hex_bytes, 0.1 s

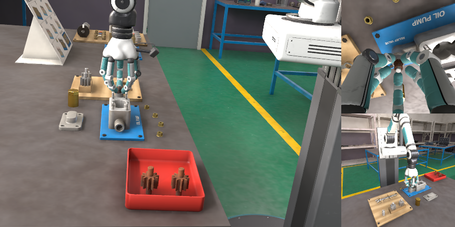R -121 359 1158, 0 100 0, -90 0 -43, 28, tips 0 -22 147, 21 -7 147, 13 18 146, -13 18 147, -21 -7 146. Camera 441, 3 35 94, 100 -9 0

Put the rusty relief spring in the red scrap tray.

800800800800800800DF580080D8007E680D8007F37F380080D7F380081A800800
